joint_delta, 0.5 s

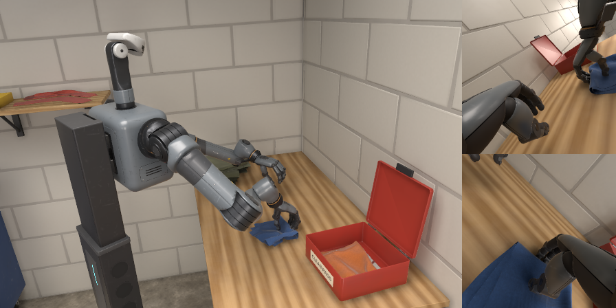R joints 13 56 -51 106 13 -59 80, 512 -272 18, -7 4 -100, 94 -32 -8, 33, tips 17 23 123, 26 75 125, 6 70 124, -15 69 121. L joints 56 16 -70 35 -32 37 82, 663 -87 105, 13 -41 -90, -28 86 -43, 25, tips 17 -26 123, 25 -67 124, 6 -67 124, -14 -67 121. Torso joints 747. Base. Camera -415 -1124 844, 58 73 -37, 77 -64 -6

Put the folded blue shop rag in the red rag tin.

R500510492511512496504485t500506500i499490500m500492500r500493500 L500497500495501502497501t500500500i500499500m500500500r500500500 T501 B500500500
